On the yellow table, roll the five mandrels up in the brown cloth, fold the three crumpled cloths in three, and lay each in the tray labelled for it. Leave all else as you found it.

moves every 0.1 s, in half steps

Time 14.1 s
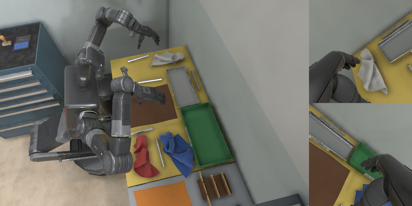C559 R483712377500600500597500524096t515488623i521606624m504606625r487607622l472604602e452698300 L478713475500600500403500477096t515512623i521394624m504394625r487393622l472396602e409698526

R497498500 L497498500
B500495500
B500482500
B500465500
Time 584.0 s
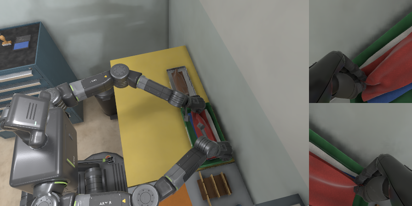C559 R565750324500600500598500522000t514540624i523548625m504547625r487546622l472549609e481696266 L545752382509599509403511478000t512458624i522448626m504452625r488453622l472451609e445698406

L499498499
L499500499500500503500
L497502500
L499502499
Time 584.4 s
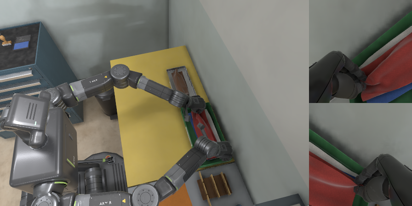C559 R565750324500600500598500522000t514540624i523548625m504547625r487546622l472549609e481696266 L545752382508599509403509478000t512458624i522448626m504452625r488453622l472451609e445698405

L497502500499500501500
L499502499
L497502500500498503500
L499502499
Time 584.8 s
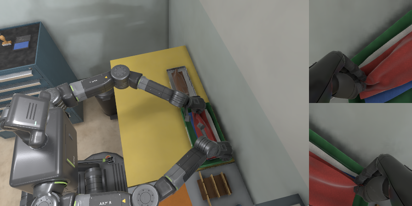C559 R565750324500600500598500522000t514540624i523548625m504547625r487546622l472549609e481696266 L545753382506599509403508478000t512458624i522448626m504452625r488453622l472451609e446698405

L497502500500500503500
hold
L497500500
hold
hold
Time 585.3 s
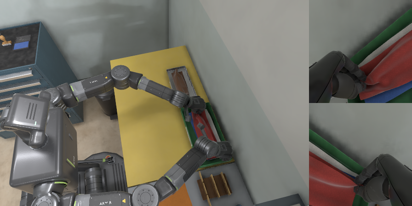C559 R565750324500600500598500522000t514540624i523548625m504547625r487546622l472549609e481696266 L545754382505599509403507478000t512458624i522448626m504452625r488453622l472451609e446698404

hold
Rt502516494i497492496m501498498r500501500l500501500 L500498500503500503500t504486495i498511496m500502499r500499500l500499500
R497498497t502508497i498499499m501504500r500507500l499506500 L501498499504500504500t503497498i499502499m500494500r499492501l498492501
Rt501496499i499508500m500511500r499517502l499512501 L504500499508500506500t503511500i499489500m499484501r499484501l498485501
R497500497t501490500i499513500m500511500r500512500l500514501 L504500499508498506500t503517501i499483501m500481501r500482500l500479500
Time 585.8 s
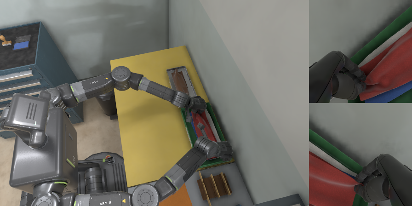C559 R565750324500600500598500522000t514541624i523551626m504550625r487550622l472552609e481696266 L546754382503599510403506478000t512459624i522447626m504449624r487449622l471447610e447698402

Rt501488501i499516501m500513501r501507499l501509500 L506500500506500506500t503519501i499482499m501483501r501488499
Rt500492501i499509500m500508501r501504499l501506499 L504498501501500504500t501515501i500489499m501490500r501492499l501492499
R499496499i499502500m500504501 L504498501501500504500t501509500i500496499m500496500r500494500l501497499
R500496500t500500501 L504498501t500501500m500499500
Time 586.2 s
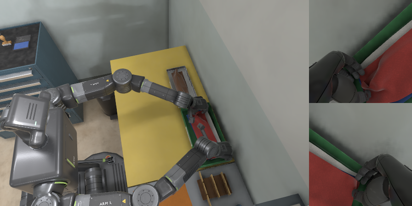C559 R565750324500600500598500522019t515530624i521565626m504564625r488562622l472564609e481696266 L547754382500599513402503478033t515478625i521430625m504430625r488433621l472429609e449698398

Rt500501500l500501500 L506498500t499497500i500501500
R501496501500502500500t500501500 L506498503499500501500l500499500
R503496500 L504498501
R504496501 L504496501500500503500t500499500
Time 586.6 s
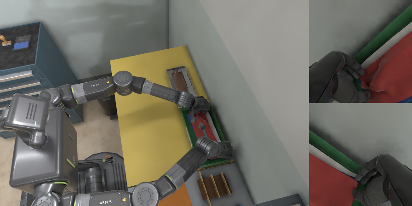C559 R566750324500600500598500521018t515531625i521563626m504564626r488563622l472565609e480696268 L548754383498599513402501478032t515477625i521430625m504430625r487430622l472428609e450698395

R504496501 L504496501
R501496501 L503496500
R501496499
hold
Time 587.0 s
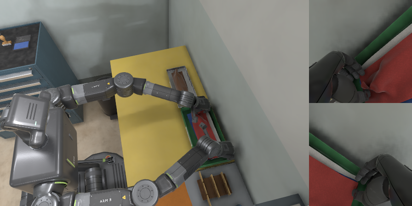C559 R567750324500600500598500521018t515531625i521563626m504564626r488563622l472565609e480696270 L550754383497599514402500478031t515477625i521430625m504430625r487430622l472428609e451698393

R497496500 L497498500
hold
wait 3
R496496499
hold
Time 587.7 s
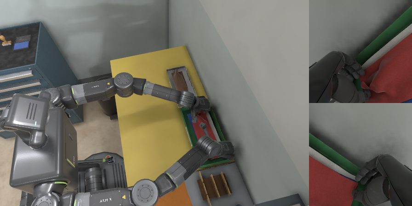C559 R567749324500600500598500521018t515531625i521563626m504564626r488563622l472565609e480696270 L550754383497599514402500478031t515477625i521430625m504430625r487430622l472428609e451698393

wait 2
R497496500 L499492501
R500494500 L500486503497500500500
R501490501499498501500 L501480501496500499500
R501486501 L501476501494500500500
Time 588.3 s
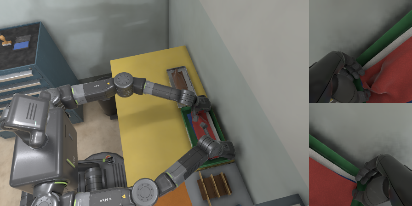C559 R568749324500600500598500522018t515531625i521563626m504564626r488563622l472565609e480696271 L550753383497599512402500478031t515477625i521430625m504430625r487430622l472428609e451698392

R499482501 L499472501494500497500
R499480499501500499500 L497468503494500497500
R497476497501500496500 L493466504493500493500
R496472496503500492500 L491466503492500491500
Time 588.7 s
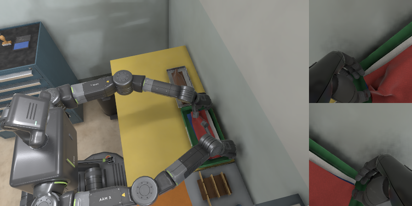C559 R568746325500600500598500522018t515531625i521563626m504564626r488563622l472565609e480694272 L551747384499600508402501478031t515477625i521430625m504430625r487430622l472428609e450696395

R496470493501500490500 L490468504493500490500
R494470491501500490500 L489468503494500489500e486486534
R493470493503500492500 L489466503496500490500
R492470494503500492500 L487466504497500491500
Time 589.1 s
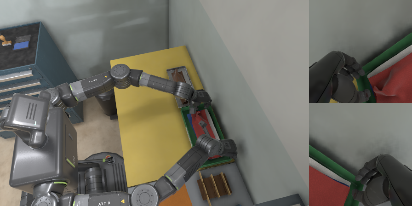C559 R568740324507600501597493522018t515531625i521563626m504564626r488563622l472565609e481692265 L549742384506600505403507478031t515477625i521430625m504430625r487430622l472428609e447693403

R490470493501500493500 L487468501497502491500
R489470494501500493500 L486470500497502491500
R487472493 L486472500499500493500
R486474494501500496500 L486474500499500496500
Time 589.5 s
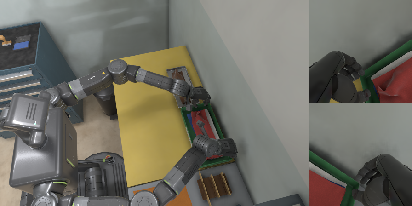C559 R566735323511599502597488522018t515531625i521563626m504564626r488563622l472565609e481690259 L547736385512599503403512478031t515477625i521430625m504430625r487430622l472428609e444691408

R489478494 L489478500500500497500
R492482497501500496500 L492484500500500497500
R494490497 L494490500
R496494499
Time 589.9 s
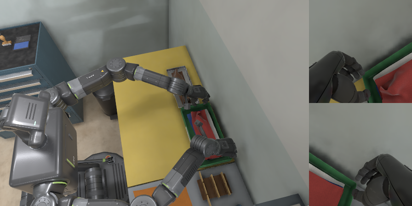C559 R565732322513599503597486522018t515531625i521563626m504564626r488563622l472565609e481688256 L546733385513599503403514478031t515477625i521430625m504430625r487430622l472428609e443690410

hold
hold
hold
R497498500 Lt501497500i500502500m500495500r501494501l502497500
Lm500493502r501493501l501494500
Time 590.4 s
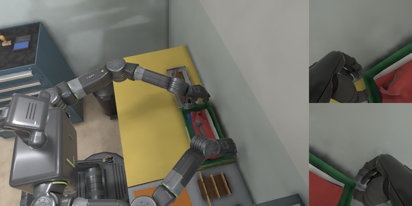C559 R565732322513599503597486522018t515531625i521563626m504564626r488563622l472565609e481688256 L546733385513599503403514478031t515475625i521431625m504427625r488427622l473426609e443690410

Li500502500m500493502r501493501l501494500
Lt500499500m500493501r500493501l501494499
Lm500493501r500493501l501494499
Lm500494500r500493500l502495499
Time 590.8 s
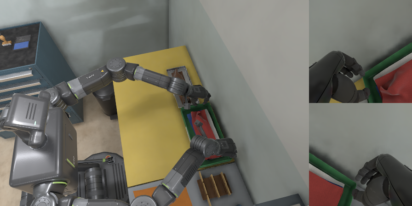C559 R565732322513599503597486522018t515531625i521563626m504564626r488563622l472565609e481688256 L546733385513599503403514478033t515474625i521433625m504419627r488419624l474419608e443690410

Lm500494500r500493500l501497500
Lm500495500r500493500l501498500
Lm500494500r500493500
Lm500494500r500493499l500498500
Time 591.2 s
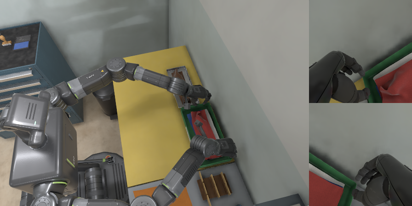C559 R565732322513599503597486522018t515531625i521563626m504564626r488563622l472565609e481688256 L546733385513599503403514478037t515474625i521433625m504411627r488409624l475415608e443690410

Lm500495499r500494499
Lm500495499r499494499l499498500
Lm500495499r499494499l499498500
L497500497501500501500m500495499
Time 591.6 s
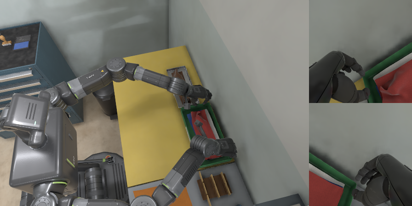C559 R565732322513599503597486522018t515531625i521563626m504564626r488563622l472565609e481688256 L546733385513599503403514478039t515474625i521433625m504406626r487402622l475413608e443690410

L499504493503498503500m500495499r500497499l500498500
L499510487507498507500m500496499l500498500
L500516483510496510500l500498500
L499522482510496513500l500497499
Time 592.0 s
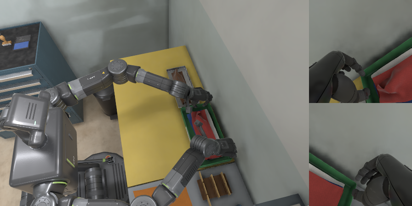C559 R565732322513599503597486522018t515531625i521563626m504564626r488563622l472565609e481688256 L546735383509599507403510477042t515474625i521433625m504400625r487400622l474410608e445690407

L500526480510496513500l499497499
L499528482510496510500l499497499
L499528484508498509500l500499500
L496528487506498506500
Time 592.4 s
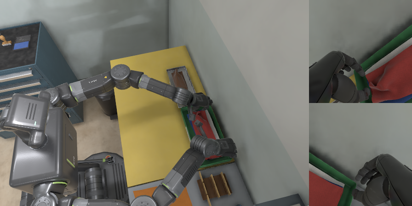C559 R565732322513599503597486522018t515531625i521563626m504564626r488563622l472565609e481688256 L546742379501599513403504475042t515474625i521433625m504400625r487400621l474407607e448692400

L497528491l500499500
L496530493l500498499
L496532496
L494530497l499498499e506512494
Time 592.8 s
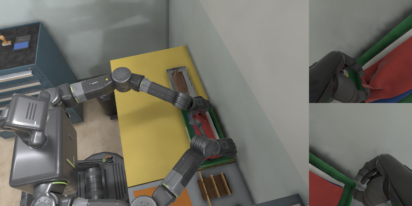C559 R565732322513599503597486522018t515531625i521563626m504564626r488563622l472565609e481688256 L546748378500599514403504475042t515474625i521433625m504400625r487400621l474406607e449695398

L494528497l500500501
L496522499
L496518499l500500501
L497512500l499496498
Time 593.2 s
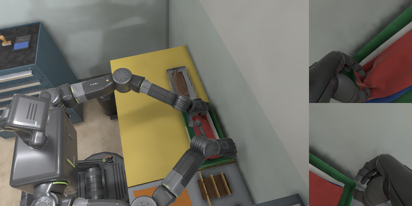C559 R565732322513599503597486522018t515531625i521563626m504564626r488563622l472565609e481688256 L545753378500599514403504475042t515474625i521433625m504400625r487400621l473405607e449696398

Ll499495498
Ll499497499
Ll499497499
Ll500498499
Ll500498499
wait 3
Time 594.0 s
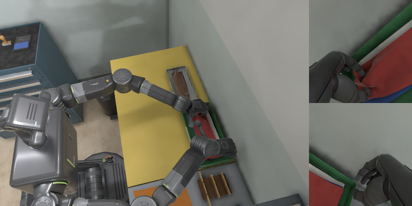C559 R565732322513599503597486522018t515531625i521563626m504564626r488563622l472565609e481688256 L545753378500599514403504475042t515474625i521433625m504400625r487400621l472401605e449697398

L496496501
hold
hold
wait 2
L499498499
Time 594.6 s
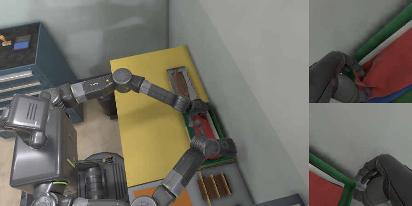C559 R565732322513599503597486522018t515531625i521563626m504564626r488563622l472565609e481688256 L545753378500599514403504475042t515474625i521433625m504400625r487400621l472401605e449697398

L499500499
L499502499
L497502500
L497502500
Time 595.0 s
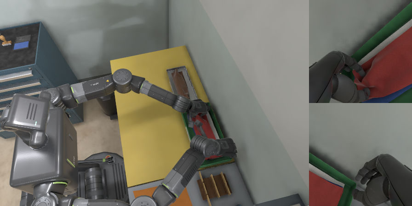C559 R565732322513599503597486522018t515531625i521563626m504564626r488563622l472565609e481688256 L545754378500599514403504475042t515474625i521433625m504400625r487400621l472401605e449697398

L497502500
hold
L497502500
L497502500
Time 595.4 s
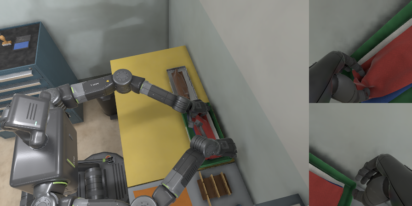C559 R565732322513599503597486522018t515531625i521563626m504564626r488563622l472565609e481688256 L545755378500599514403504475042t515474625i521433625m504400625r487400621l472401605e449698398

L497502500
L499502501501500501500
L499502501
L497502500
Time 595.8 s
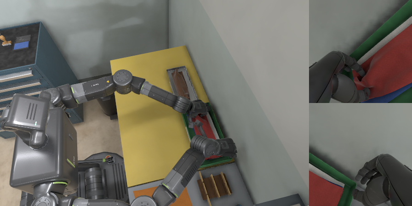C559 R565732322513599503597486522018t515531625i521563626m504564626r488563622l472565609e481688256 L546755378499599515403503475042t515474625i521433625m504400625r487400621l472401605e449698397

L496502499
L496502499
L497502500
L497502500
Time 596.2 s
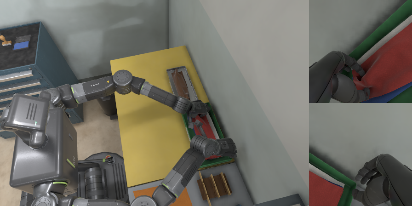C559 R565732322513599503597486522018t515531625i521563626m504564626r488563622l472565609e481688256 L545756378500599515403503475042t515474625i521433625m504400625r487400621l472401605e449699397

L497502500
L497498500
hold
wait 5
L497498500500500497500
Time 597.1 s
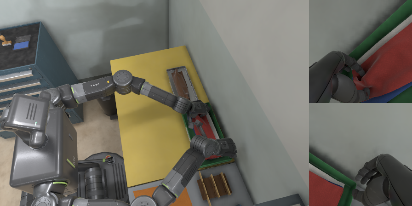C559 R565732322513599503597486522018t515531625i521563626m504564626r488563622l472565609e481688256 L545756378500599515403503475042t515473625i521433625m504400625r487400621l472401605e449699397

L497498500500500494500
hold
L496500501501498496500
hold
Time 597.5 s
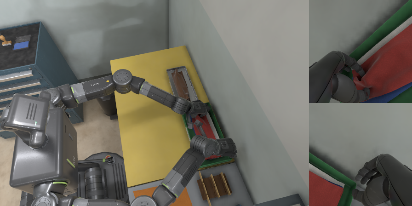C559 R565732322513599503597486522018t515531625i521563626m504564626r488563622l472565609e481688256 L545756378503599515404507475042t515473625i521433625m504400625r487400621l472401605e449699398

L497500500500500497500
L497498500
hold
hold
Li500496500
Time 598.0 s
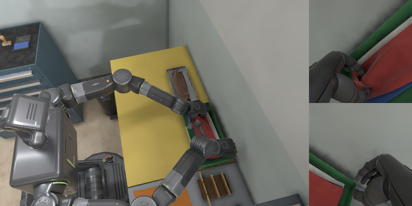C559 R565732322513599503597486522018t515531625i521563626m504564626r488563622l472565609e481688256 L545756378503599515403507475042t515473624i521433625m504400625r487400621l472401605e448699399

hold
Li500496500
Li500495500
Li500495500
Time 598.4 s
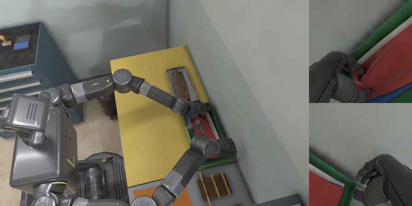C559 R565732322513599503597486522018t515531625i521563626m504564626r488563622l472565609e481688256 L545756378503599515403507475044t515473624i521428625m504400625r487400621l472401605e448699399

Li500495500
Li500495500
Li500495500
hold
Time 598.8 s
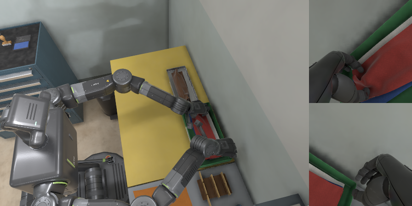C559 R565732322513599503597486522018t515531625i521563626m504564626r488563622l472565609e481688256 L545756378503599515403507475047t515473624i521421625m504400625r487400621l472401605e448699399

hold
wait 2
L499498499500500503500
L500500500500500506500
L500500500500500506500
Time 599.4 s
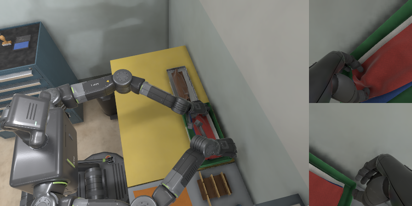C559 R565732322513599503597486522018t515531625i521563626m504564626r488563622l472565609e481688256 L546756378502599515403505475048t515473624i521420625m504400625r487400621l472401605e449699398

hold
hold
hold
Li500493500
hold
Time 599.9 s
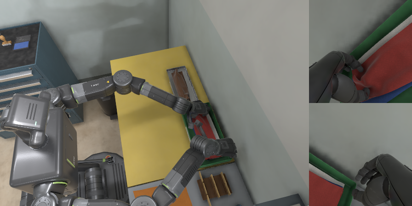C559 R565732322513599503597486522018t515531625i521563626m504564626r488563622l472565609e481688256 L546756378500599515403504475048t515473624i521419625m504400625r487400621l472401605e449699397

Li500493500
Li500494500
Li500495500
Li500495500
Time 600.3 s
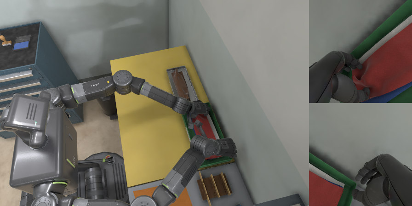C559 R565732322513599503597486522018t515531625i521563626m504564626r488563622l472565609e481688256 L546756378500599515403504475052t515473624i521412625m504400625r487400621l472401605e449699397

Li500496500
Li500497500
Li500497500
L497498500
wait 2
L497492500
L497484500499500501500
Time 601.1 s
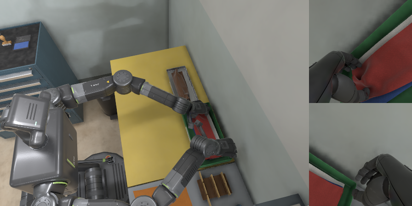C559 R565732322513599503597486522018t515531625i521563626m504564626r488563622l472565609e481688256 L545756378500599515403504475055t515473624i521406626m504400625r487400621l472401605e449699397

L497474503
L497466503
L497462503499500499500
L494462503
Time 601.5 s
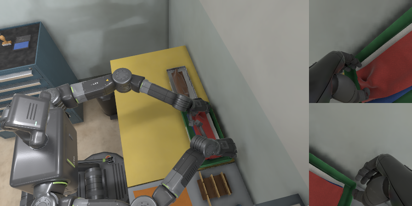C559 R565732322513599503597486522018t515531625i521563626m504564626r488563622l472565609e481688256 L545751378500599514403503475055t515473625i521406626m504400625r487400621l472401605e449696398

L494466506497500497500
L494478506
L496488504
L497496500
